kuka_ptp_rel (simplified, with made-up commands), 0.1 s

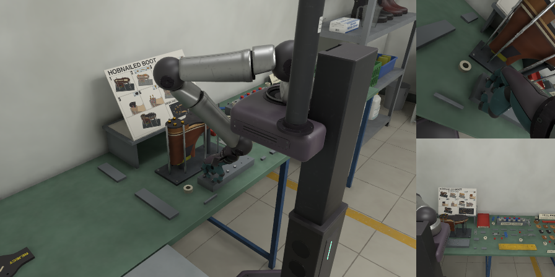R joints -36 98 -12 121 14 -71 33, 319 42 37, 4 0 -100, 100 0 4, 7, tips 17 31 107, 18 63 108, 6 43 74, -10 40 66, -22 38 59. Torso joints 939. Base. Camera -424 847 846, 60 -63 -49, -73 -69 0

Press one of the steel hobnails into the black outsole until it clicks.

PTP_REL {A1 0.01, A2 0.07, A3 0.04, A4 -0.28, A5 0.05, A6 0.21, A7 -0.09}
GRIP(1.4)
SET_index({index_x 1.0, index_y -1.0, index_z -0.6})
